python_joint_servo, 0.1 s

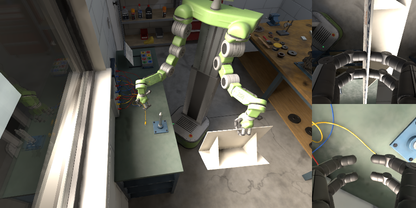R joints 1 10 22 74 130 135 42, 534 -204 138, 0 0 -100, 4 100 0, 23, tips 18 -20 131, 18 20 131, -18 20 131, -18 -19 131. L joints 46 -19 89 45 115 154 -66, 363 489 296, 1 1 -100, 70 72 1, 0, tips 18 13 129, 18 -2 128, -18 -2 129, -18 13 129. Torso joints 822. Base. Camera 1124 442 1250, -48 -41 -78, -65 76 -1
right.servo_j([0.010, 0.181, 0.378, 1.297, 2.269, 2.350, 0.726])
right.gripper.move(0.023)
right.move_thumb(0.018, -0.020, 0.131)
right.move_index(0.018, 0.020, 0.131)
right.move_middle(-0.018, 0.020, 0.131)
right.move_ring(-0.018, -0.019, 0.131)
left.servo_j([0.804, -0.332, 1.561, 0.789, 1.999, 2.693, -1.149])
left.gripper.move(0.000)
left.move_thumb(0.018, 0.013, 0.129)
left.move_index(0.018, -0.002, 0.128)
left.move_middle(-0.018, -0.002, 0.129)
left.move_ring(-0.018, 0.013, 0.129)
torso.move(0.822)
base.move(0.000, 0.000, 0.000)

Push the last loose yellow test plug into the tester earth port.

right.servo_j([0.012, 0.180, 0.378, 1.298, 2.270, 2.350, 0.724])
right.move_thumb(0.018, -0.020, 0.130)
right.move_index(0.018, 0.019, 0.131)
right.move_middle(-0.018, 0.019, 0.131)
right.move_ring(-0.018, -0.020, 0.131)
left.servo_j([0.803, -0.340, 1.566, 0.797, 1.998, 2.693, -1.149])
left.move_thumb(0.018, 0.002, 0.122)
left.move_index(0.018, 0.014, 0.115)
left.move_middle(-0.018, 0.014, 0.116)
left.move_ring(-0.018, -0.005, 0.116)
